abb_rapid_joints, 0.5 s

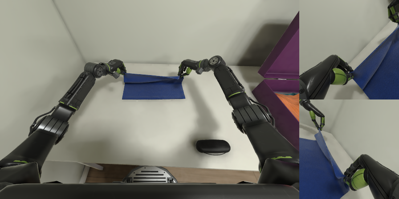R joints 55 27 -33 53 83 -54 -41, 683 -197 110, 18 31 -93, 74 58 34, 0, tips 16 31 124, 21 47 125, 5 45 125, -12 47 122, -28 49 109. L joints 46 28 -35 76 48 -43 -4, 683 171 118, 36 -18 -92, -83 39 -40, 0, tips 16 -43 124, 23 -57 127, 4 -44 124, -12 -47 122, -28 -49 109. Torso joints 384. Base. Head 0 52. Camera 100 0 586, 61 0 -79, 0 -100 0
T_ROB_R: MoveAbsJ [55.2,27.0,-33.3,53.5,82.5,-54.3,-40.9], vmax, fine, tool0;
T_ROB_R: g_MoveTo 0.0;
T_ROB_R: Set_thumb [16.5,31.3,123.6];
T_ROB_R: Set_index [21.5,47.0,124.6];
T_ROB_R: Set_middle [4.9,45.2,124.7];
T_ROB_R: Set_ring [-12.3,47.0,121.7];
T_ROB_R: Set_little [-27.9,49.3,109.0];
T_ROB_L: MoveAbsJ [46.4,27.9,-34.6,75.5,48.4,-43.5,-3.7], vmax, fine, tool0;
T_ROB_L: g_MoveTo 0.0;
T_ROB_L: Set_thumb [16.4,-43.0,124.5];
T_ROB_L: Set_index [22.9,-57.1,127.3];
T_ROB_L: Set_middle [4.0,-44.4,124.1];
T_ROB_L: Set_ring [-12.4,-47.2,121.9];
T_ROB_L: Set_little [-27.7,-48.9,109.2];
Set_torso [384.2];
Set_base [0.0,0.0,0.0];
Set_head [0.1,51.9];

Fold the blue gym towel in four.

T_ROB_R: MoveAbsJ [57.0,22.7,-32.4,43.2,83.4,-52.1,-48.4], vmax, fine, tool0;
T_ROB_R: Set_thumb [19.9,67.6,106.3];
T_ROB_R: Set_index [17.7,26.9,113.8];
T_ROB_R: Set_middle [5.4,35.9,119.2];
T_ROB_R: Set_ring [-12.3,47.5,121.7];
T_ROB_R: Set_little [-27.8,49.2,109.0];
T_ROB_L: MoveAbsJ [47.2,24.9,-35.6,66.6,51.9,-37.8,-10.5], vmax, fine, tool0;
T_ROB_L: Set_thumb [20.4,-81.0,102.0];
T_ROB_L: Set_index [18.8,-29.4,114.3];
T_ROB_L: Set_middle [5.5,-35.7,118.8];
T_ROB_L: Set_ring [-12.4,-47.9,121.9];
T_ROB_L: Set_little [-27.6,-48.9,109.2];
Set_head [-0.1,52.0];
